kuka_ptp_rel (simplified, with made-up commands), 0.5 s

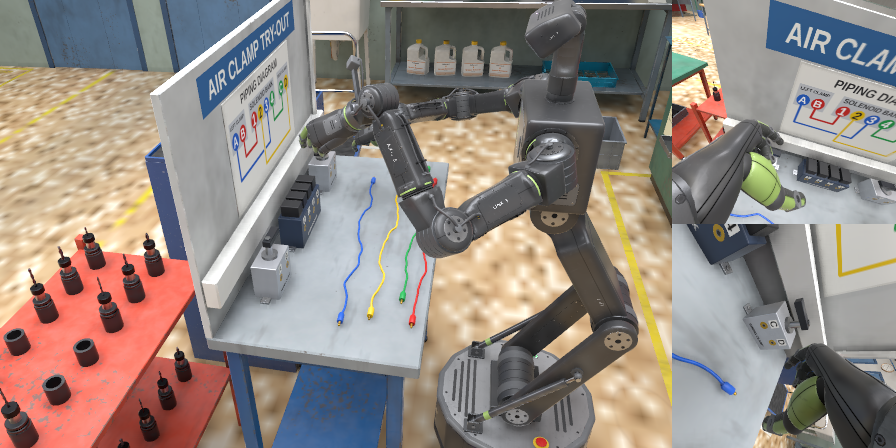R joints 58 42 -61 104 19 -98 33, 546 -294 132, 0 -58 -82, 100 0 0, 53, tips 15 0 124, 15 92 125, 6 44 74, -10 40 66, -21 39 59. L joints 76 49 -31 100 69 -91 82, 554 238 421, 25 -68 -69, -88 -46 13, 53, tips 15 0 124, 15 -92 125, 6 -44 74, -10 -40 66, -21 -39 59. Torso joints 466. Base. Camera 222 1417 996, 21 -81 -55, -97 -23 -4

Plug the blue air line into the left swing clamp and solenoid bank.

R: PTP_REL {A1 -1.17, A2 -0.09, A3 -0.41, A4 -0.59, A5 -0.98, A6 1.19, A7 0.63}
R: GRIP(20.5)
R: SET_thumb({thumb_x 0.0, thumb_y 17.0, thumb_z 0.0})
R: SET_index({index_x -0.2, index_y -18.8, index_z -0.1})
L: PTP_REL {A1 -4.31, A2 4.92, A3 -5.04, A4 3.59, A5 -3.25, A6 -1.09, A7 -14.99}
L: GRIP(20.5)
L: SET_thumb({thumb_x 0.0, thumb_y -17.0, thumb_z 0.0})
L: SET_index({index_x -0.2, index_y 18.8, index_z -0.1})
